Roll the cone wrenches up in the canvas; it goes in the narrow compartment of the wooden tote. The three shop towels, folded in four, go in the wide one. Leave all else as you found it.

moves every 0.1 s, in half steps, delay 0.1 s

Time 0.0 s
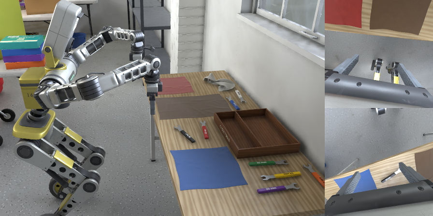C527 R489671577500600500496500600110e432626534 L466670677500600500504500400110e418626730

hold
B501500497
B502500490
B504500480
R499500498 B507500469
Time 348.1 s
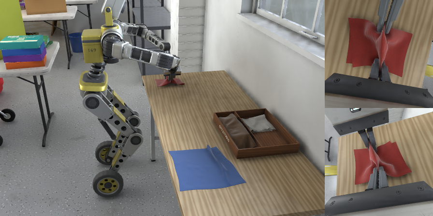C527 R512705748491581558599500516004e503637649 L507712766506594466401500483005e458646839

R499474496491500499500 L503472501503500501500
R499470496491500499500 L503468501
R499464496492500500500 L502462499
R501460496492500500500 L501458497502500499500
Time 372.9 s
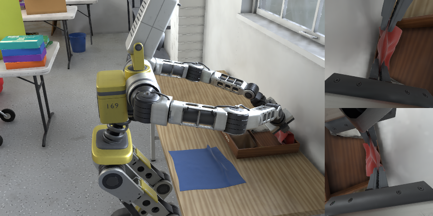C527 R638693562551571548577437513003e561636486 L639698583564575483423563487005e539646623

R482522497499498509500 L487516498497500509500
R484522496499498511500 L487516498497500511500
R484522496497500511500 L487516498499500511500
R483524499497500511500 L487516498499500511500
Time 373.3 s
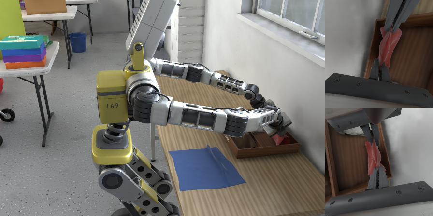C527 R635697561545576547581443514003e561637486 L636702582558579482419557486005e539647622

R483524499497500511500 L487516498497500511500
R484524496499500511500 L487516498497500511500
R482522497499500511500 L486514496499500511500
R482522495497500511500 L485514498499500511500
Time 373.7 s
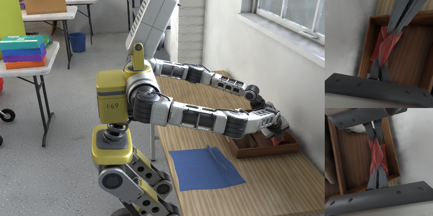C527 R631703561539580547585450514003e560639486 L633705582552583481415550486005e539647621

R480520496497500511500 L484512496498500513500
R478516496497500511500 L483510499497500511500
R477514494499500509500e500494494 L483506499499500509500
R475512495498500507500 L481506500500500506500
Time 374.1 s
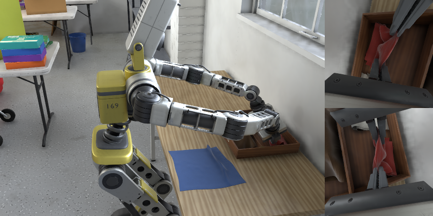C527 R626706560532583546589457515003e560640485 L629707581545587480411543485005e539648621

R475510493497500505500 L480506498499500504500e500496515
R484506495 L487504500
R495502497499500503500
hold
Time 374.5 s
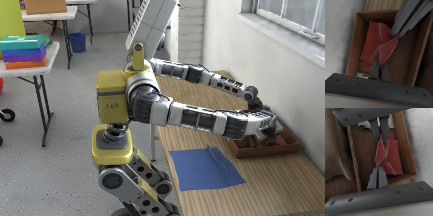C527 R623707559531584545590459515003e560639484 L626708580543588479410541485005e539647623

R499502498 L501498504
R499502498500500500510 L501498504500500500510
R501502497500500500504 L501498502500500500504
hold
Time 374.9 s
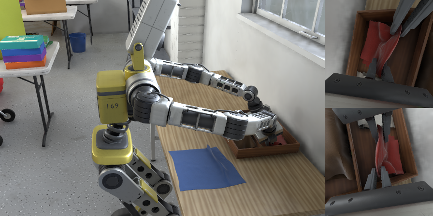C527 R623708559530584545590459515005e560639484 L627708581543588479410541485013e539647623

hold
R498500501500500500506 L500500500500500500506
hold
hold
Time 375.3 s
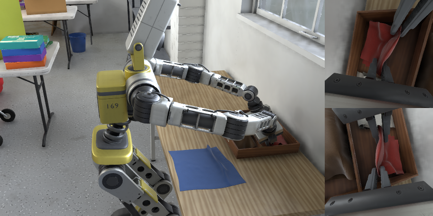C527 R623708559530584545590459515011e560639484 L627708581543588479410541485013e539647623

hold
R502500499500500500505 L500500500500500500507
hold
R500500500500500500506 L500500500500500500506
hold
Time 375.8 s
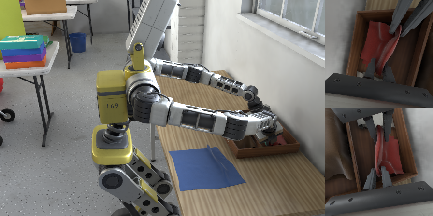C527 R623708559530584545590459515022e560639484 L627708581543588479410541485026e539647623

hold
R498496501 L496496499
R494494500 L489494497
R491494499 L485492498
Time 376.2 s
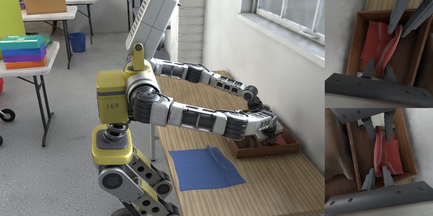C527 R622707559530584545590459515022e560638483 L625707581543588479410541485026e538647625

R493494498 L485492498
R494492500 L485492498
R494490500500500500503 L485492498501500502503
R493488498 L485488498
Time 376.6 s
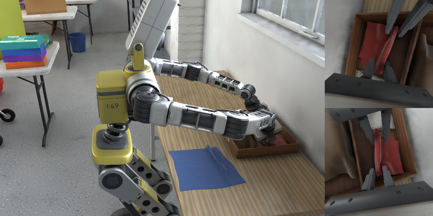C527 R621705559530584545590459515025e560637482 L622706580543588480410541485029e537646629

R493486498 L485484498
R491482499499500503500 L483480499499500503500
R491478499 L483478499
R493474498499500504500 L484476496499500503500
